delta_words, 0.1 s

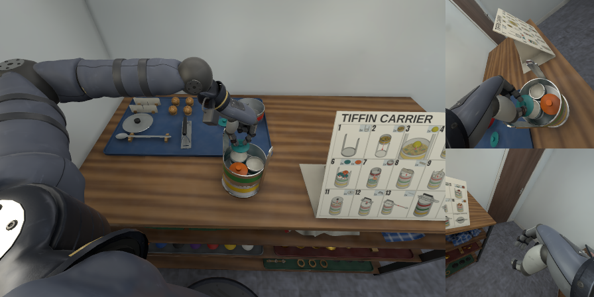R 556 221 -214, 18 94 30, 85 -30 43, 26, tips 15 26 124, 24 67 125, 6 67 125, -10 40 66, -21 39 59. L 50 389 369, 0 100 0, -99 1 -17, 2, tips 15 -35 124, 16 -59 125, 6 -45 63, -10 -42 56, -22 -42 51. Head 30 49. Camera 544, 0 75 66, 100 0 0

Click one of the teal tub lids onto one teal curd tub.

R tipaway 0t500500500i500499500m500500501r500500500l500500500 L left 1 down 3 close 2t502484494i503516494m500500500r500500500l500500500
